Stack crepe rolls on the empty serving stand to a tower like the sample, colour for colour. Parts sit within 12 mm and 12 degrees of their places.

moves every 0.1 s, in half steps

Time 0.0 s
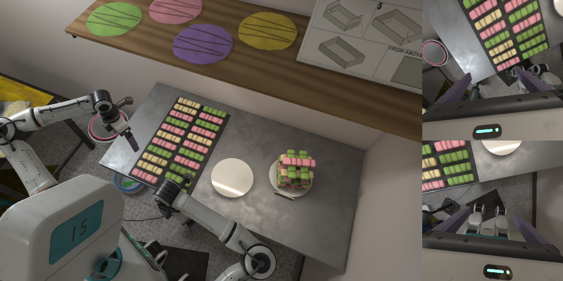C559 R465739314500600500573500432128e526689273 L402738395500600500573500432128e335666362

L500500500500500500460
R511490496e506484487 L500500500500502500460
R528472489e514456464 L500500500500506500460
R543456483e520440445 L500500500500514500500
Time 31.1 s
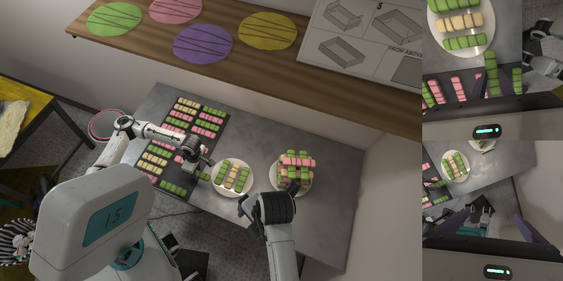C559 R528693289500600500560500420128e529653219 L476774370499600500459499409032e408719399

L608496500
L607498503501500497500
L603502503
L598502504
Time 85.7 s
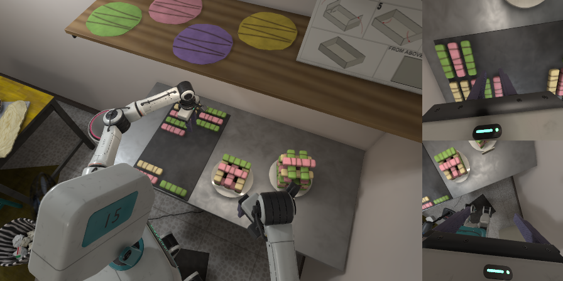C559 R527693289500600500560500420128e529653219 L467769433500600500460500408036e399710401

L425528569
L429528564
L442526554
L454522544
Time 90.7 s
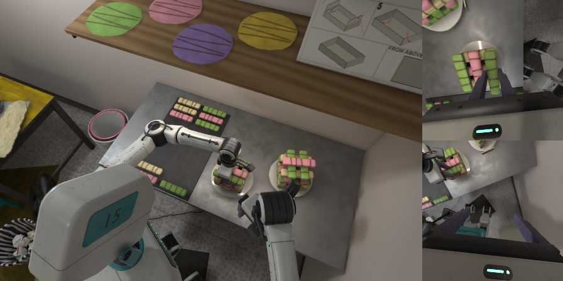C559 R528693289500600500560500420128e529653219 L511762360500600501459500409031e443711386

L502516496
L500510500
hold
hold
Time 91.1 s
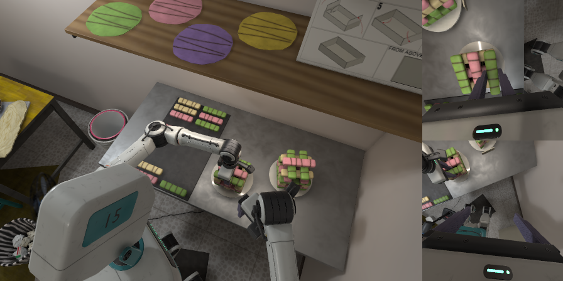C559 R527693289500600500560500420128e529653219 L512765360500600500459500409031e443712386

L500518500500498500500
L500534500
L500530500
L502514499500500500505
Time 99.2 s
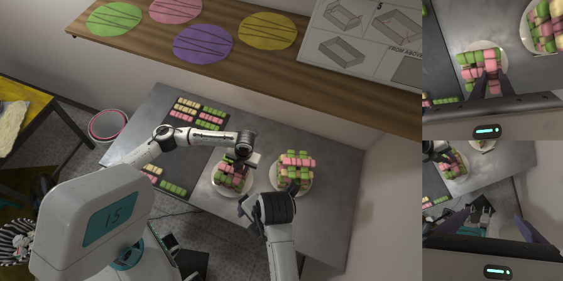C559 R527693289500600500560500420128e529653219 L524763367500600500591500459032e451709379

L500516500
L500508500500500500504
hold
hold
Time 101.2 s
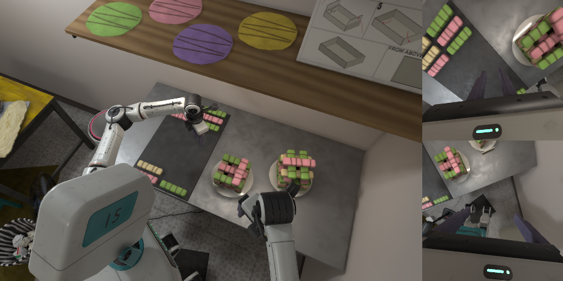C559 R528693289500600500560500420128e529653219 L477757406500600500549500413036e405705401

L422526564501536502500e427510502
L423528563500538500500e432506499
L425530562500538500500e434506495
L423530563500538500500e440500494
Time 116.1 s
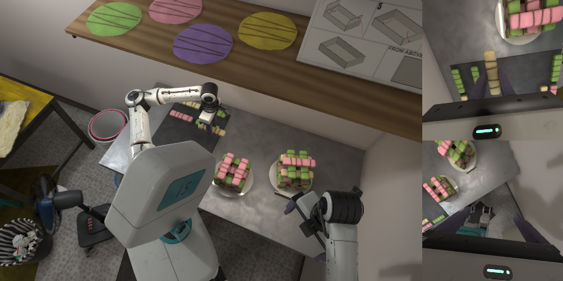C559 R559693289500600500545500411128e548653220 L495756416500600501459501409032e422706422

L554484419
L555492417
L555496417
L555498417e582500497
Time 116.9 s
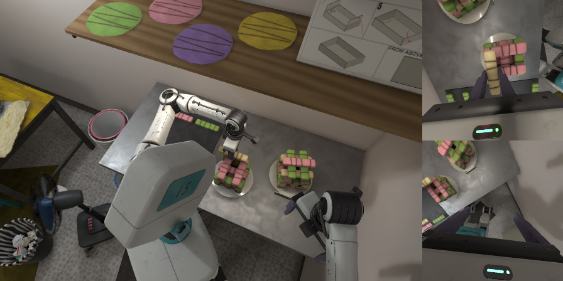C559 R559693289500600500545500411128e548653220 L517754384500600501459500409032e456705421

L517508474e522498494
L508514488
L502518496
L500512500
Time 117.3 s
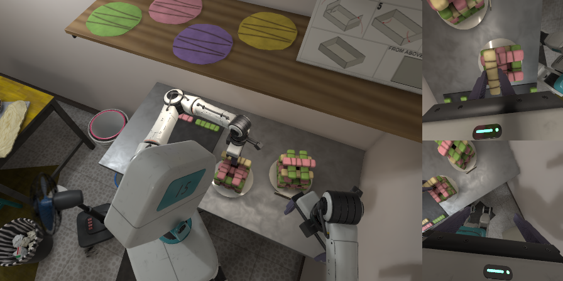C559 R559693289500600500545500411128e549653220 L520756379500600500459500409032e459705420

hold
hold
hold
hold
L500510500500498500500
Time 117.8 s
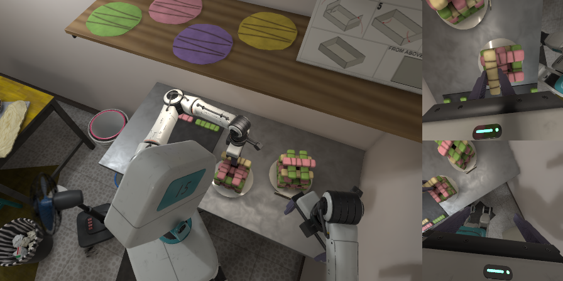C559 R559693289500600500545500411128e549653220 L520758379500600500459500409032e459706420

L500520500
L500516500
L501508502500500500504
hold
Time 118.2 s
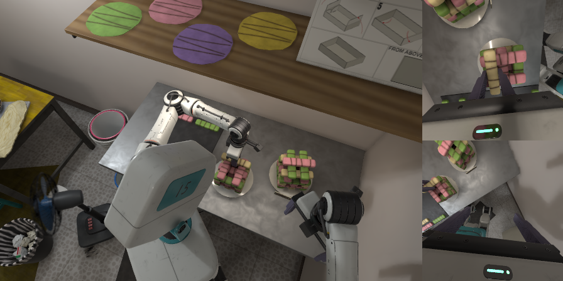C559 R559693289500600500545500411128e549653220 L520761379500600500459500409032e459707420

hold
hold
hold
hold
L500496500
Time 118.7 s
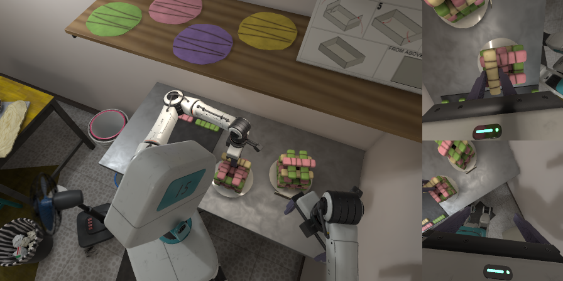C559 R559693289500600500545500411128e549653220 L520761379500600500460500409036e459707420

L500476500
L498454504
L484448530
L465458560
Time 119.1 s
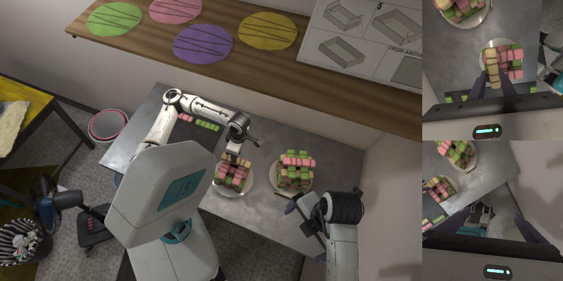C559 R559693289500600500545500411128e549653220 L519753382500600500459500409036e457704421

L454476581
L450490589
L448498593
L448504593
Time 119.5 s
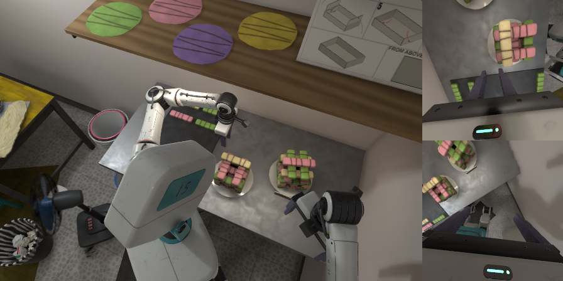C559 R559693289500600500545500411128e549653220 L508749401500600500459500409036e439703423

L448510593
L450516592
L451524590501502502500
L450530589
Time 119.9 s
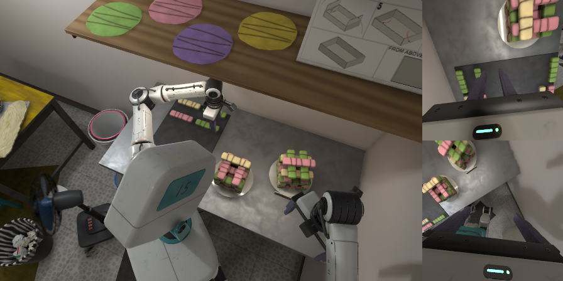C559 R559693289500600500545500411128e549653220 L498752419500600499459499409036e424704422

L452532587
L452534587
L452534587
L452534587
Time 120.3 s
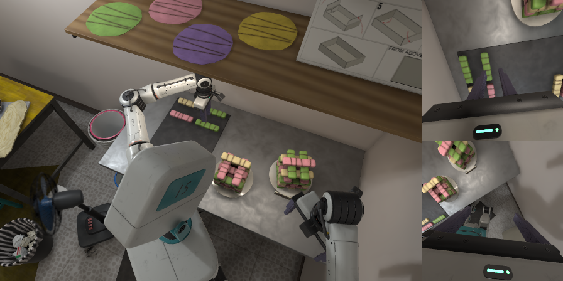C559 R559693289500600500545500411128e549653220 L486760441499600499459499409036e415704420

L452534587502500499500
L452534587
L452534587
L452534587
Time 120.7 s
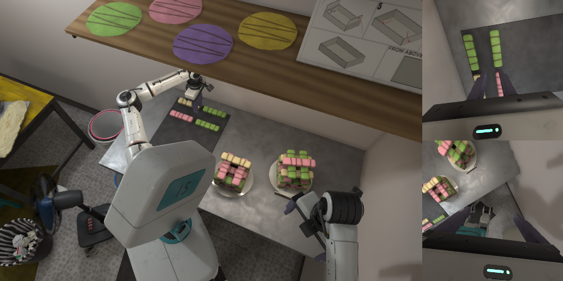C559 R559693289500600500545500411128e549653220 L474768460500600499459499409036e412704419

L453532586
L456532581
L464530568503502500500
L472526556
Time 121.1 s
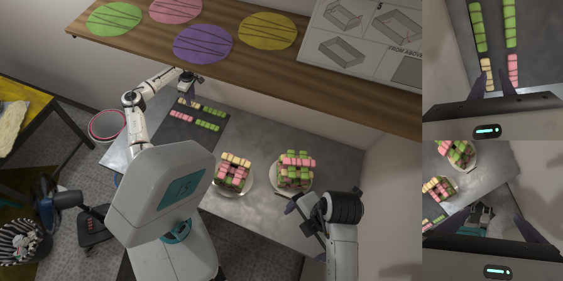C559 R559693289500600500545500411128e549653220 L464775478500600499458499409036e416706420

L482520540e522502507
L490518525e514498504
L496516511
L500518503
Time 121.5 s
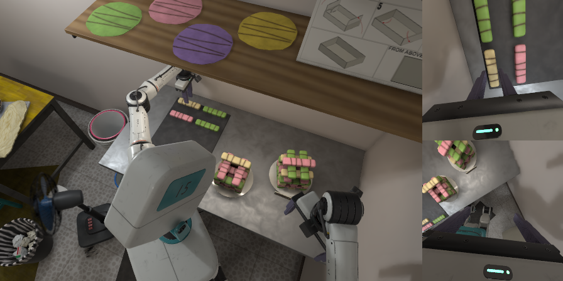C559 R559693289500600500545500411128e549653220 L461779484500600500458500409036e420707421

L500512500
hold
hold
hold
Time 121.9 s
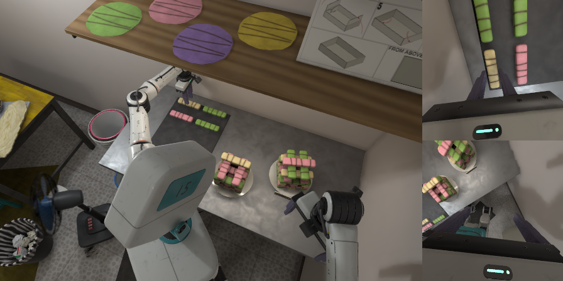C559 R559693289500600500545500411128e548653220 L461781484500600500458500409036e420707421

L500518500
L500536503500498500500
L500538503
L500530500500500500496
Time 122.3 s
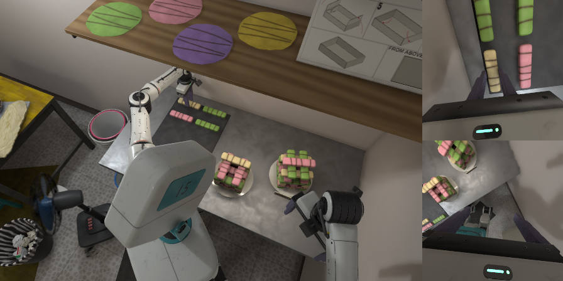C559 R559693289500600500545500411128e548653220 L461787484500600500459500409036e421709421

L499522498
L500514500
L500508500
hold
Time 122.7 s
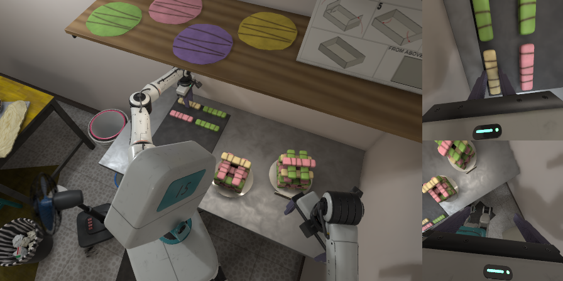C559 R559693289500600500545500411128e548653220 L461790484500600500459500409032e422709421

hold
hold
hold
L500476500
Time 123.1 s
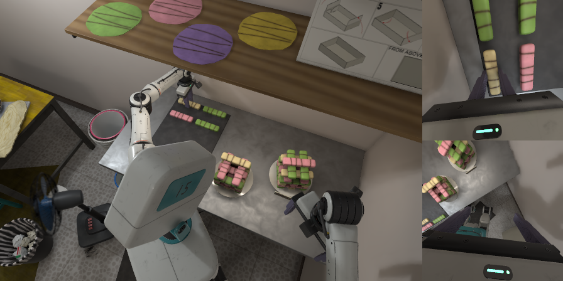C559 R559693289500600500545500411128e549653220 L461790484500600500458500409032e422710421

L503450495
L513436473
L524436445
L532446424
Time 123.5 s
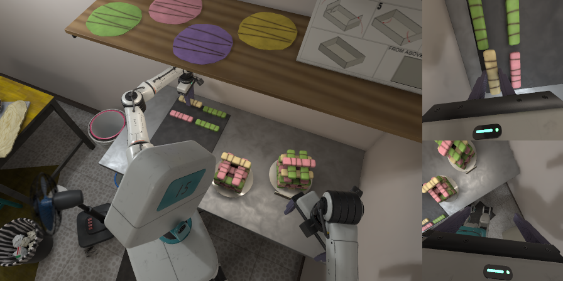C559 R559693289500600500545500411128e549653220 L465776476500600501458501409032e416706420

L536456413
L539460408
L539464405
L539466405
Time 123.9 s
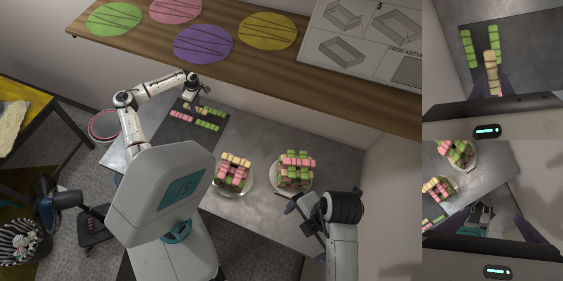C559 R559693289500600500545500411128e549653220 L473768455500600501458501409032e409703418

L540466406
L540464406
L540464406
L542466405
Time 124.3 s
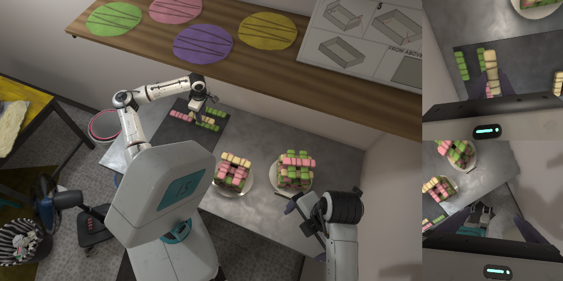C559 R559693289500600500545500411128e549653220 L482760435500600501459501409032e409703418

L540466403
L540466406
Re500502500 L540468406e546498513
L542472405
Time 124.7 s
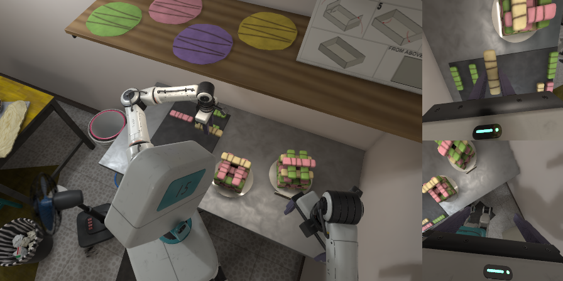C559 R559693289500600500545500411128e549653220 L491753414500600501459501409032e417703420

L540478403
L539488402
L542494402497498500500
L542500402
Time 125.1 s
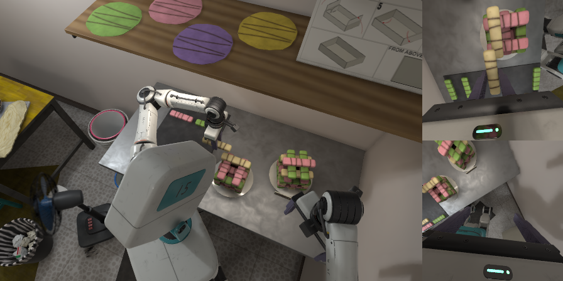C559 R559693289500600500545500411128e548653220 L500750393500600500459500409032e433703423

L542502402e588498500
L539502405e591494492
L539502410e592496486
L533504423
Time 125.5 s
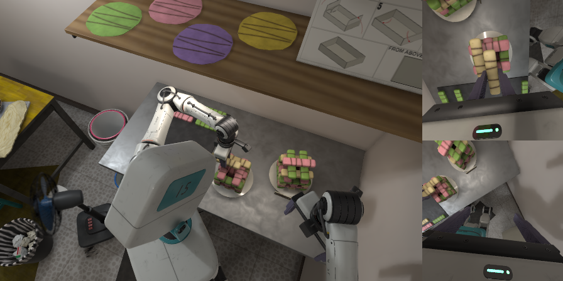C559 R559693289500600500545500411128e548653220 L509751372500600501459500409032e453703421

L527504437
L519506454
L512510471
L507514486
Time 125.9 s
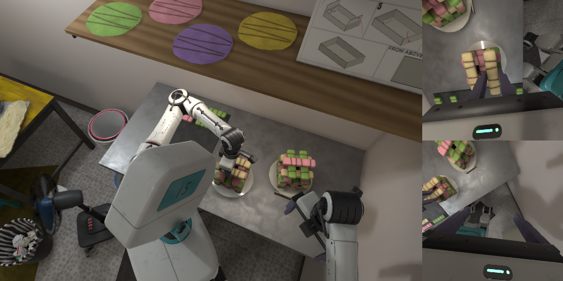C559 R559693289500600500545500411128e548653220 L513753363500600500459500409032e464703418

L502516496
L500510500
hold
hold
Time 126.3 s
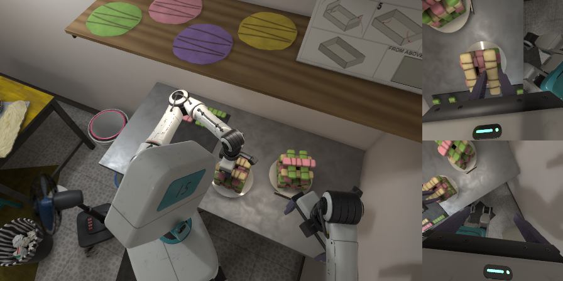C559 R559693289500600500545500411128e548653220 L513755363500600500459500409032e465705418

L498518501
L498534501
L500528500
L500514500500500500504
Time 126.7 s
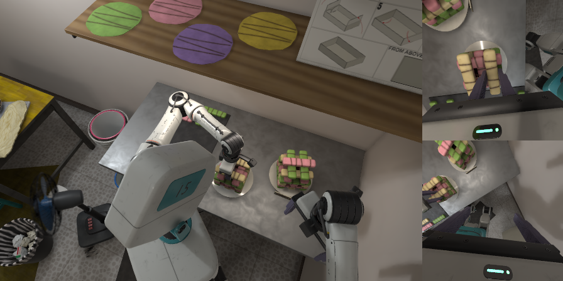C559 R559693289500600500545500411128e549653220 L513760363500600500459500409032e464707418

L500506500
hold
hold
L500496500
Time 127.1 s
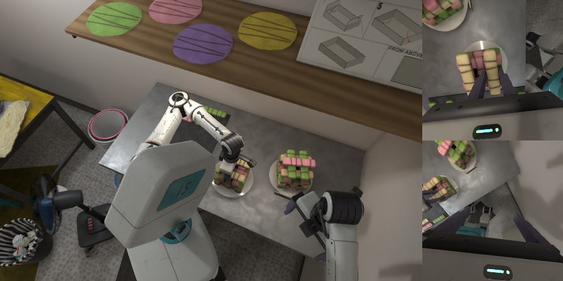C559 R559693289500600500545500411128e549653220 L513761363500600500459500409036e464707418

L500474500
L500454506
L491450532
L479460564
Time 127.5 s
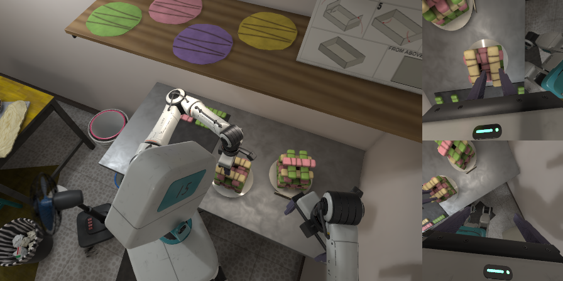C559 R559693289500600500545500411128e549653220 L512752368500600500459500409036e462704419

L473476585
L471488592
L471496594e417496514
L471500594e419494507
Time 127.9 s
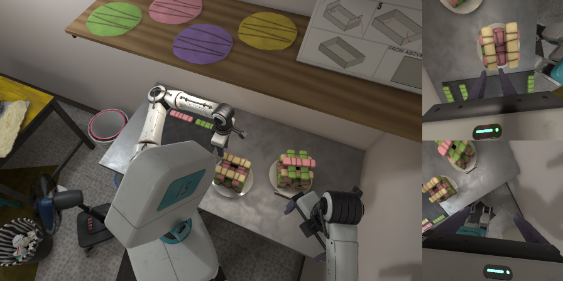C559 R559693289500600500545500411128e549653220 L505749389500600499459499409036e444703423

L470502596
L470504596
L471512594503502500500
L473524590
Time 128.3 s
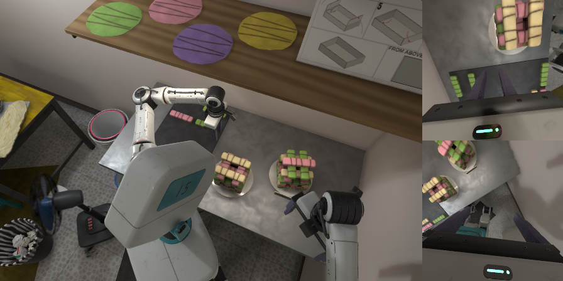C559 R559693289500600500545500411128e549653220 L498751410500600500459500409036e428703423

L474538586
L476548582
L476556579
L476558576
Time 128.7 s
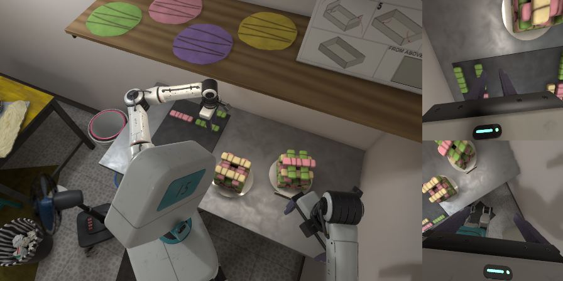C559 R559693289500600500545500411128e549653220 L493762428500600499458499409036e420704421

L478558575
L480556571
L482552561
L484544549
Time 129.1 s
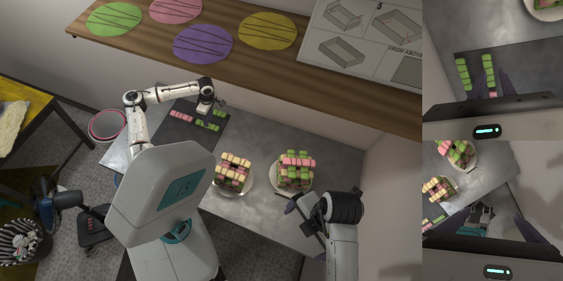C559 R559693289500600500545500411128e549653220 L488774442500600499458499409036e417706420

L488532535
L493524522
L498520510
L500520503
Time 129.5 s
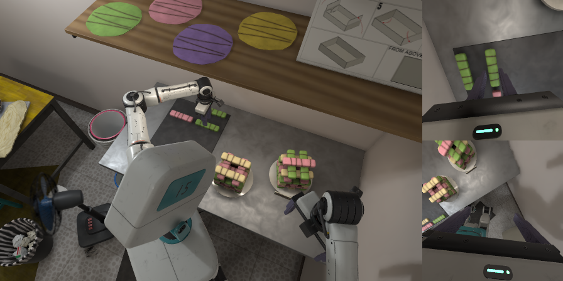C559 R559693289500600500545500411128e549653220 L487780446500600500458500409036e417707420

hold
L502502499
hold
hold
L502518499
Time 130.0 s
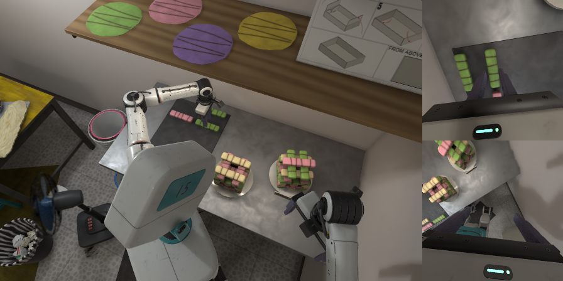C559 R559693289500600500545500411128e549653220 L487781446500600500458500409036e417707420

L500536497
L500538497
L502530499500500500495
L500522500
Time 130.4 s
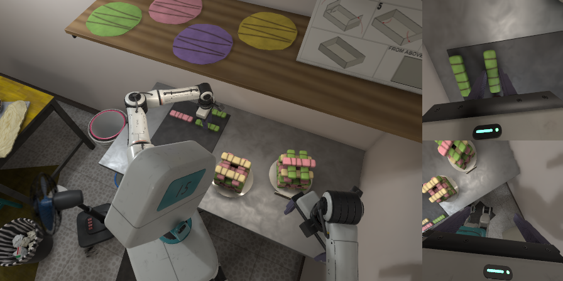C559 R559693289500600500545500411128e549653220 L487788446500600500458500409036e418708420

L500516500
hold
L500504500
hold
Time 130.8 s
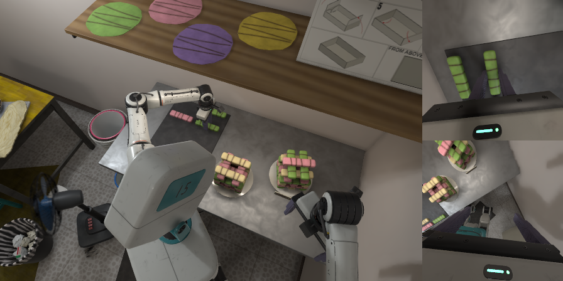C559 R559693289500600500545500411128e549653220 L487790446500600500458500409032e418709420

hold
hold
hold
L500476500
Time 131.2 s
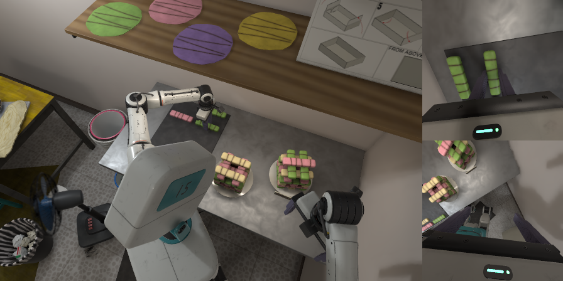C559 R559693289500600500545500411128e549653220 L487790446500600500458500409032e418709420

L502448499
L510428481499496498500
L517424459499490498500
L524424445500480500500
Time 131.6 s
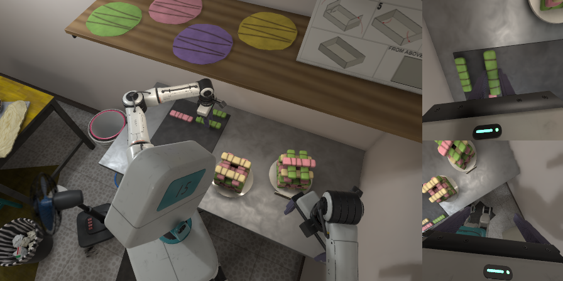C559 R559693289500600500545500411128e549653220 L490774440501600500464500407032e417707420

L528428438500470503500e517488507
L531432433498460501500
L532434430500450500500
L532436427500446500500
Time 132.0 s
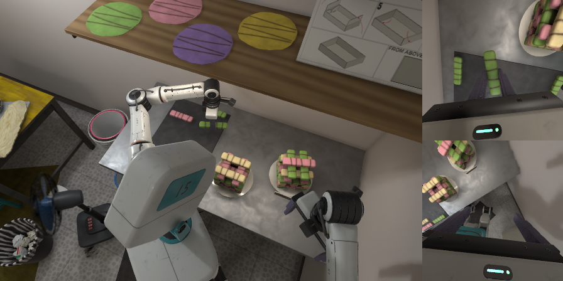C559 R559693289500600500545500411128e549653220 L496761427500600501491501400032e421705421

L533440426497446500500
L535450422497446500500
L538462416498446501500
L540478412498444501500e565492504
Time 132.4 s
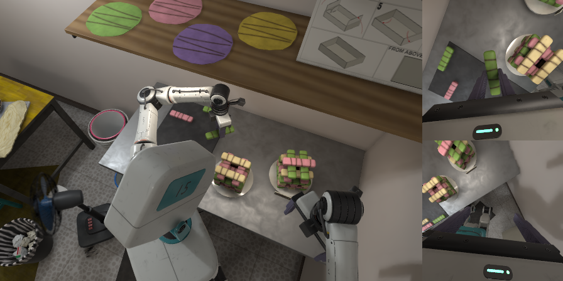C559 R559693289500600500545500411128e549653220 L505749407500600501536500407032e433704423

L541490411497444500500e568492502
L540496409499446498500e571496496
L542498408500446500500e577498494
L542500408500444500500e578488485
